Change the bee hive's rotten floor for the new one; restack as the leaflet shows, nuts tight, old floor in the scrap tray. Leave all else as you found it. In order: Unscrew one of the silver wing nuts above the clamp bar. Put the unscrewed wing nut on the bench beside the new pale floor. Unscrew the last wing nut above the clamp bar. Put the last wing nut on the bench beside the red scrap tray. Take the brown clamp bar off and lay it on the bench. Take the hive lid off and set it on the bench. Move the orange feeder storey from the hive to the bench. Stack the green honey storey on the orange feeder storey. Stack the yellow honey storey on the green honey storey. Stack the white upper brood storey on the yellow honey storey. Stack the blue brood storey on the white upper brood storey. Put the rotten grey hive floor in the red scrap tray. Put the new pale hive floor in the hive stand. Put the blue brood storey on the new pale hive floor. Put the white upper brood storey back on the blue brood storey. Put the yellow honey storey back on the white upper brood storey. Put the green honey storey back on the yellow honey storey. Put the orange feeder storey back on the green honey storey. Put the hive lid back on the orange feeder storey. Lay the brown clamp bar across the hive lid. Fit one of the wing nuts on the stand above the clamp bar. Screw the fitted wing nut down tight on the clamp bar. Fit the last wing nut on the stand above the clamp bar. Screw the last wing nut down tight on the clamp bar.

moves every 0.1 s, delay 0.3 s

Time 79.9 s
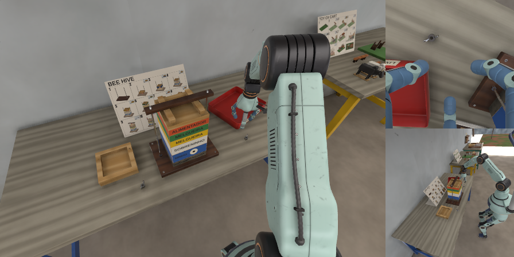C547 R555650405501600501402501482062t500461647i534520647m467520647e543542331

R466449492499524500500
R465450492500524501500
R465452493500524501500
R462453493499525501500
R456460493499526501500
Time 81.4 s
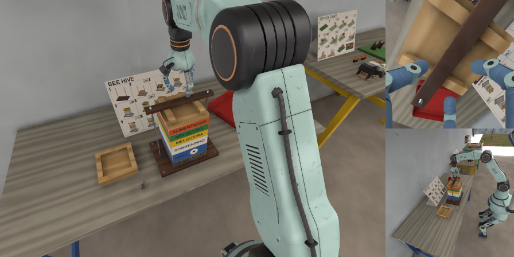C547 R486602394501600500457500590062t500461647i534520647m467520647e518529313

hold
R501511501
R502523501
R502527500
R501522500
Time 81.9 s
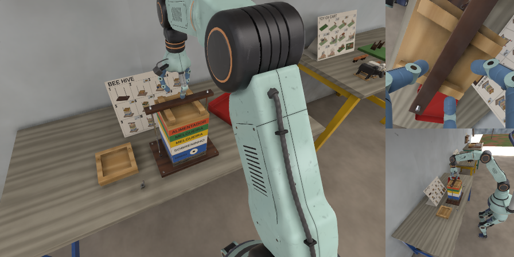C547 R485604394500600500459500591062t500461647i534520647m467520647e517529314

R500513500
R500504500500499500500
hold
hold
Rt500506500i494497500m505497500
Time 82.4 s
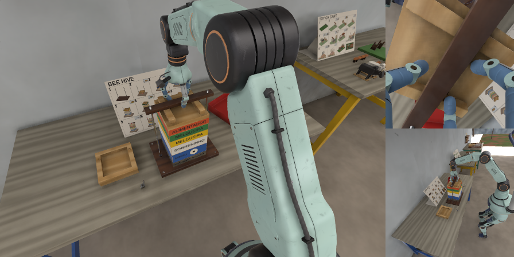C547 R486614394500600500458500591062t500461647i534520647m467520647e517531315

Rt500512500i489494500m510494500
Rt500512500i489494500m510494500
Rt500513500i489493500m510494500
Rt500503499i497497499m503498499
Rt500513494i485490492m514491493
R500501500t500523488i474483483m525484484
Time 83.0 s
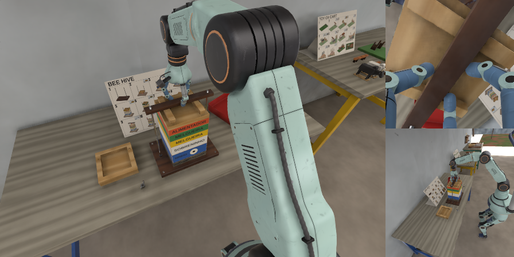C547 R486614394500600500458500591042t500471647i524515647m475515647e517530315

Rt500529484i470480478m529481479
Ri480481485m520482486
Rt500533483i489480490m511480491
R500498500t500531485i493479492m508480493
R500489501499500500500t500531484i493478491m507479491
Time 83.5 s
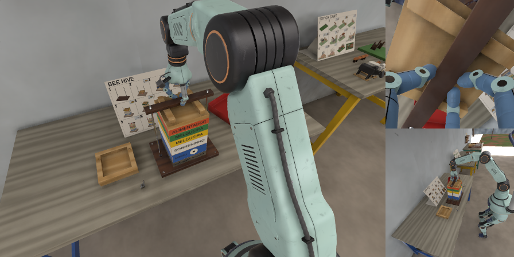C547 R486614394500600500458500591021t500473646i506513640m493513639e517530315

R500480501497500499500m506478491
R502476501497499498500i494477491m505478491
R507477500498496499500
R523482499499489499500t500532483i496477491m504478491
R539488499500481499500i497477491m503478492
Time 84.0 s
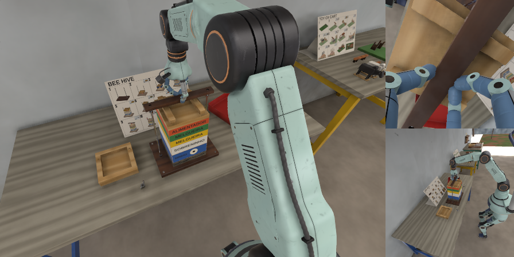C547 R486608394501600497458503591020t500472646i506512641m493512641e517531316

R552495499500475500500i498477491m502477492
R559502500499471500500i499476492
R560513503500470499500t500533482i500476493m501477493
R556524506500470499500i501476493m500477493
R547536510500472499500i502476494m499477494
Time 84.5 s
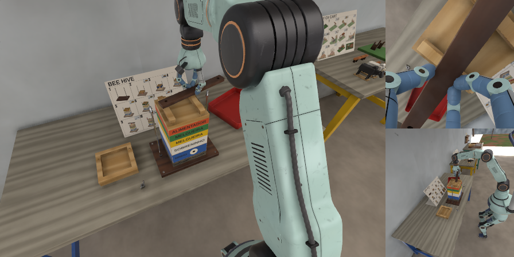C547 R505602393503600497431504573020t500471647i506511641m493511641e525525312

R538545514500474499500
R528552517500477499500
R522557519500480499500
R517558519501482500500
R513559519501483500500
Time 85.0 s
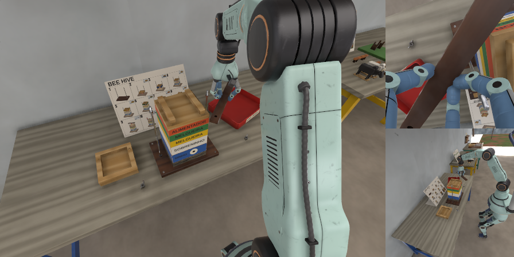C547 R531619398504600498404504528019t500471647i506510642m493510641e533530318

R510560518501483500500t500535481m498477493
R506561517501483500500
R502562514501482499500
R498562511501482499500
R493561508501482500500
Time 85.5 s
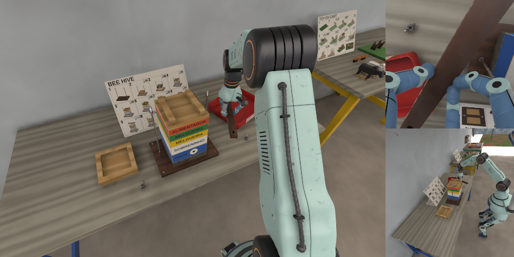C547 R539651408504600499400504495020t500471647i506510642m493510641e535546334

R489558506501483500500
R490547504501487500500
R493535502501492500500
R496519501501496500500
R498506500
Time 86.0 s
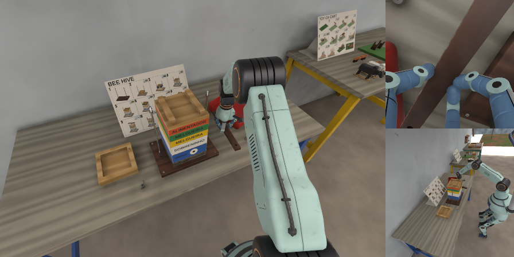C547 R537683413504600501407504463020t500471647i506510642m493510641e534566345

Rt500536480i503477494m497477494
R499500500
hold
hold
R499501500501500498500
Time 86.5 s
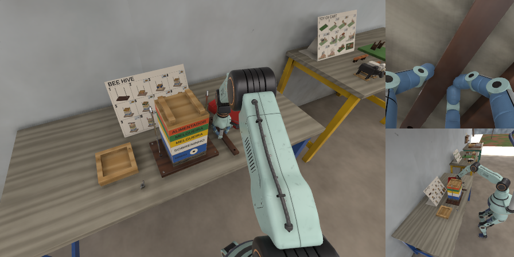C547 R536689413504600502409505458020t500471647i506510642m493510642e533569346

R498503499503500493500
R497504498503500492500
R498505499
R500506500
R501506500
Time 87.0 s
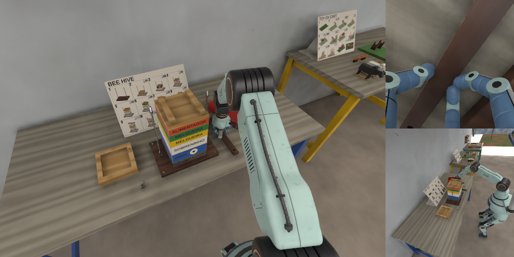C547 R535690413510599504410511458020t500471647i507510642m493510642e530569346

R500505500
R500500500
hold
R500500500
hold
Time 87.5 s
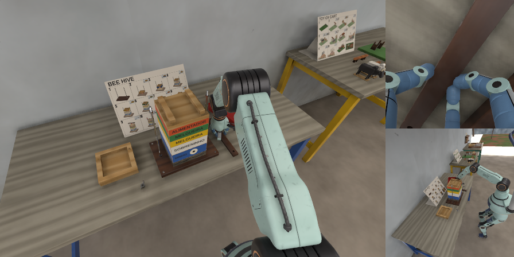C547 R535692413512599505410513458020t500470647i507510642m493510642e530570347

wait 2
Rt500531484i499483495m501484495
Rt500514495i499494498m501495498
Rt500499500i501500500m499500500
Rt500497500i503501500m497501500
Rt500495500i505501501m495501501
Rt500490500i520508503m481507503
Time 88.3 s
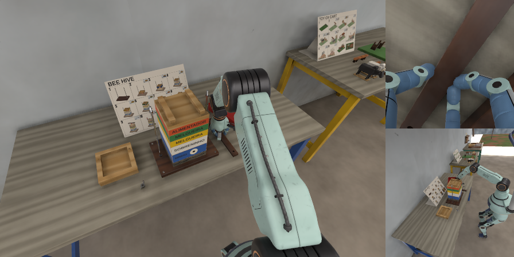C547 R535692413512599505410513458021t500470647i506511642m493511642e530570346

Rt500489500i522508504m479507504
Rt500495500i518506503
Rt500503500i510502502
Rt500506500i507501502m495501502
Ri506501502m495501502
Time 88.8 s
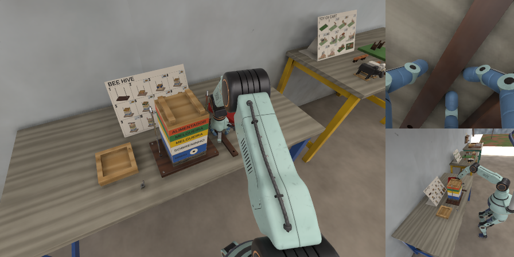C547 R535692413512599505410513458054t500458647i526518645m474517645e530570346

Ri506501502
Ri506501501m495501501
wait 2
Ri505502501
R500501500i504502501
R500492500
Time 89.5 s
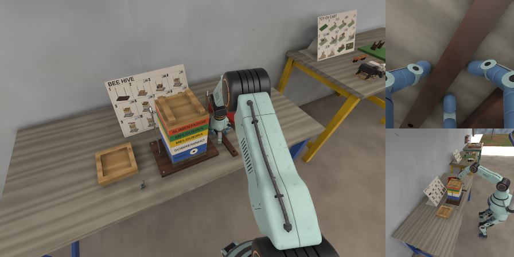C547 R535692413512599505410513458056t500464647i532517647m469518646e530570346

R500481500
R500468499499500502500i498500500m501500500
R500460499498500505500i496499499m502500500
R500450500498500505500
R499441500498500503500
R498437500
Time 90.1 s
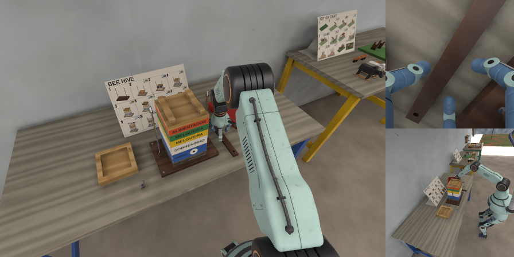C547 R535682413510599504410511458060t500464647i535519647m467519647e531561343

R498436500
R498436500
R496436500
R493437498
R490438497499500501500
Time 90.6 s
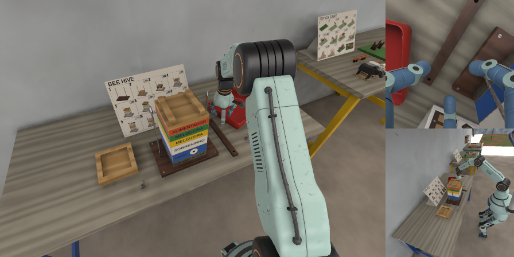C547 R534649413506600503409507458057t500464647i532518647m468519647e533544333

R484440495
R477444492499500501500
R465454487499500502500
R454466481499500502500
R447480477498500502500
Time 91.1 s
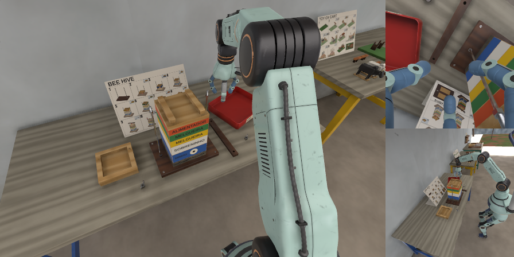C547 R528615411505600502409506458057t500464647i532518647m468519647e531534323

R443490475498500502500
R443499474499500502500
R444504473
R445507473499500501500
R447508475
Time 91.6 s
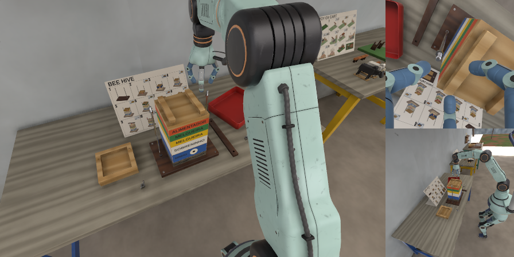C547 R501602400502600501409502458057t500464647i531518647m468519647e521529314

R455510479499500502500
R468510484
R482507491
hold
R499500500
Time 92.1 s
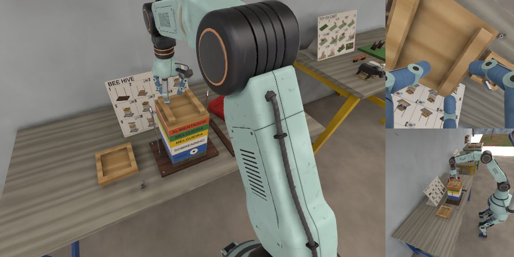C547 R474606387501600500409501458057t500464647i531518647m468519647e513528310

hold
R500501500t500504500i497498500m504498500
R501510500t500506498i494497498m507496498
R501522500t500503500i498499500m503498500
R501527500t500506499i493496499m507496498
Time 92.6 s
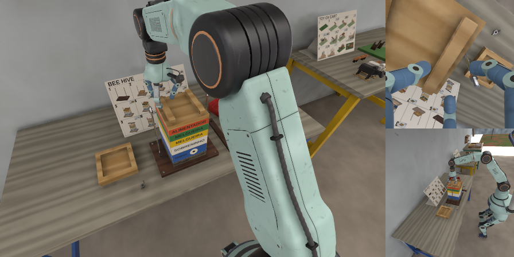C547 R471607385500600500409500458056t500464647i531518647m469518647e512529310

R501525500t500499501i500500501m499500501
R501516500
hold
hold
hold
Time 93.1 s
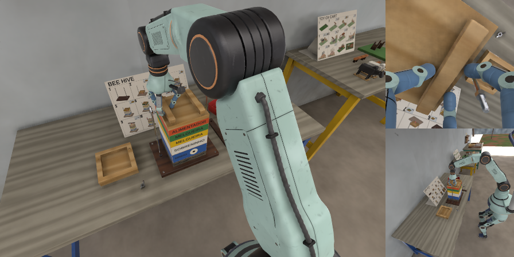C547 R471619385500600500409500458046t500469647i526515646m473515646e511530312

Rt500510500i492495500m509495500
Rt500512500i490494500m511494500
Rt500513500i490494500m511494500
Rt500509500i490494500m508496500
Rt500509495i491495495m510494494
Rt500519489i480487486m521486485
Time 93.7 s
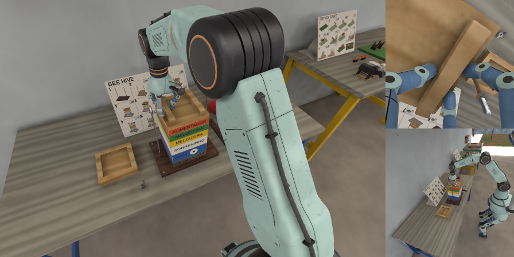C547 R471619385500600500409500458032t500476647i521512647m480512647e511530312

Rt500528482i472481476m529480475
Rt500529483i478482481m522482481
Rt500532482i486482487m515481487
Rt500530484i487481488m514480488
R500496500501500499500t500530483m513480487
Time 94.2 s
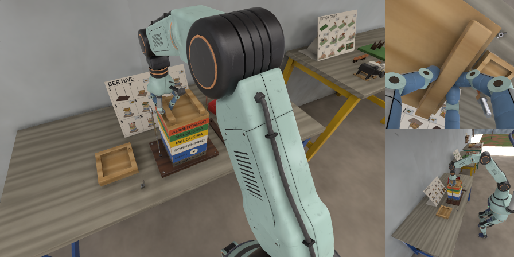C547 R471619385500600500409500458014t500478646i506510641m494510641e511530312

R500486500502500496500i488480487m512479487
R500475499502500495500
R501467500502500496500i481484483m519483482
R504459501
R512451503
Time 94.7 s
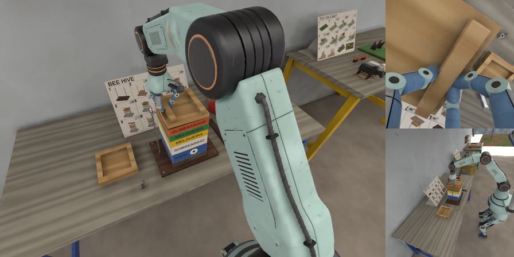C547 R471613385504600502409505458013t500477647i506509641m495509642e511529310

R524450506500500499500
R538460511t500530483
R548476514
R556492516
R558504517
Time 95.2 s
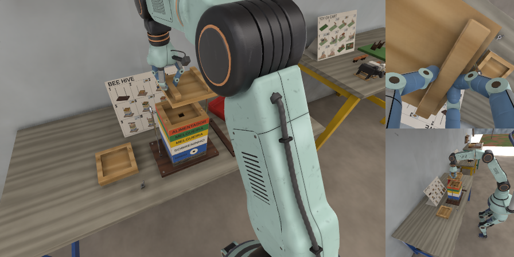C547 R481590388506600503409506459013t500477647i506509641m495509641e516526308

R558512516
R557517516
R556521515
R555525515
R553528514
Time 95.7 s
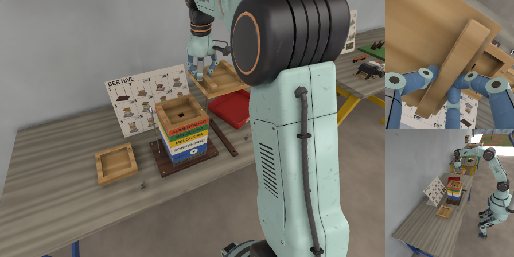C547 R513593397505600502409506458013t500477647i506509641m495509641e527524310

R550533514
R547537513
R545541511
R543543510
R541544510
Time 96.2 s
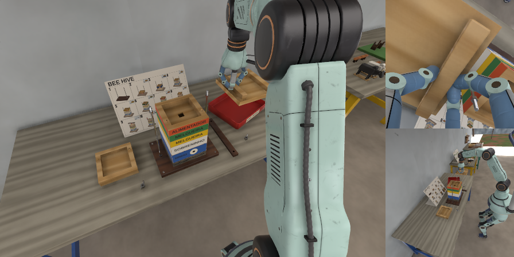C547 R541610404505600502409505458013t500477647i506509641m495509641e536528317

R540545510
R541546510
R540546510
R539546510
R538547511
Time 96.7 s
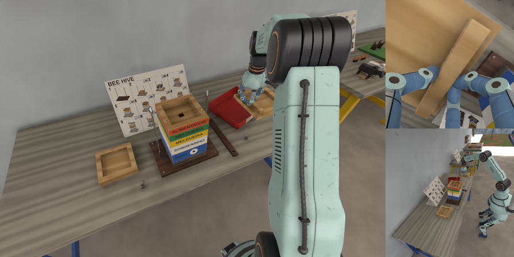C547 R564635409505600502409505458013t500477647i506509641m495509641e546539329

R536548511
R536550512
R534549513
R532548513
R528544511
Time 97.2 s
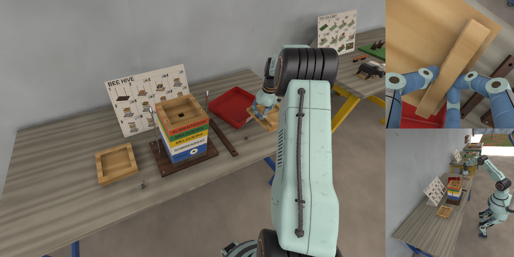C547 R585661415505600502409505458013t500477647i506509641m495509641e558558340

R521536509
R513524506
R505511503
hold
R499499501
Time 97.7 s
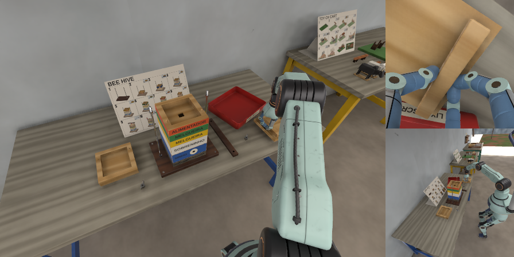C547 R599682419505600502409505458013t500477647i506509641m495509641e567580346

R499499501501500498500
hold
hold
R500500499
R500502500500501499500
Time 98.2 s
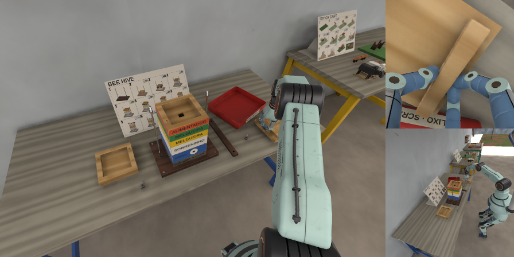C547 R599683420507600503409507458013t500477647i506509641m495509641e567580346

R499504500
R499505500
R499505500501501499500
R499504500501501498500
R500504500
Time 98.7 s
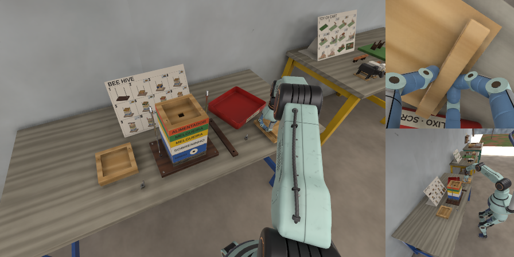C547 R599685420507600502409507459013t500477647i506509641m495509641e567581347

R500504500
R500505500
R500505500
R500504500
R500499500
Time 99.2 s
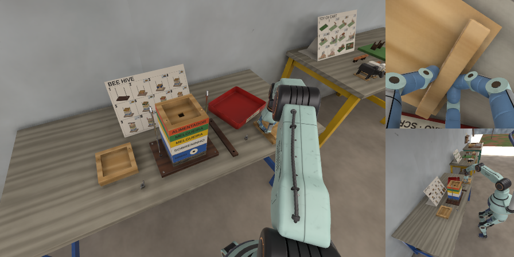C547 R598688420508600503409508460013t500477647i506509641m495509641e566583347

Rm519483483
hold
hold
hold
hold
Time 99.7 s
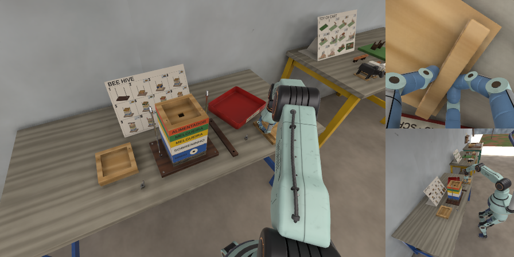C547 R598688420508600503409509460013t500477647i506509641m495509641e566583347

R500500500500500500500t500519491i488490491m512489491
Rt500503499i498498499m502498499
Rt500498500i501501500m499501500
Rt500496500i503502500m497502500
Rt500493499i509504501m490505501
Rt500489499i515505503m484506503
Rt500494500i516505504m483505504
Rt500498500i513503504m487503504
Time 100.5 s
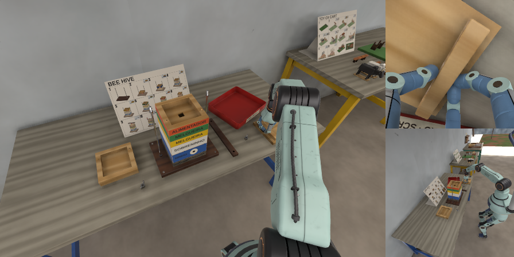C547 R599688420508600503409509460019t500474647i508511641m493511642e566583347

Rt500502500i508502502m492501502
Rm495501501
Ri504501501m495501501
Rm495501501
Ri504501501
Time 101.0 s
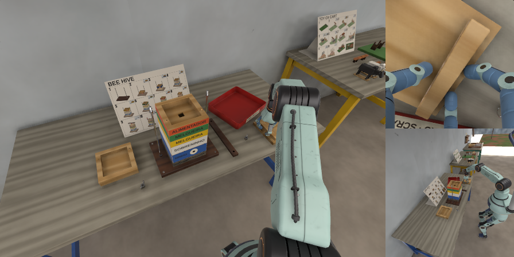C547 R599688420508600503409509460045t500467647i525515646m475516646e566583347

Rm495501501
R500500500
Ri503501501m496501501
R500497500m498501501
R500487500i500500501
R498477499i499500500m501500500
R491472496500498500500m503500499
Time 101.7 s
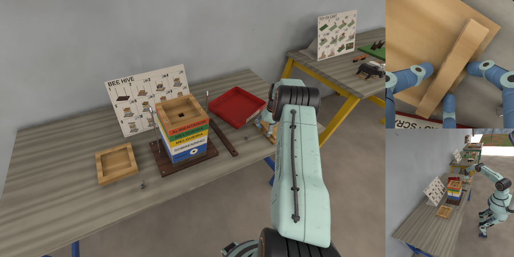C547 R598687420508600503409509460051t500468646i530517647m469516647e566582347

R481470491499496501500i498500499
R471465487499494501500
R463461484499492501500
R459460482499491501500
R458460481499491501500
